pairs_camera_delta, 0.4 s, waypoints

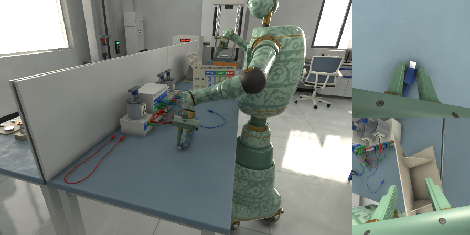R 331 -517 1658, -51 86 -9, 0 10 99, 50. L 25 120 914, -19 98 2, -90 -19 39, 22. Base. Camera 499, 1 -92 -40

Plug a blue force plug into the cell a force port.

R: position x=+0 y=+0 z=+0 | L: position x=-8 y=-1 z=+4 | base forward=+0 left=+0 turn_left=+0.0
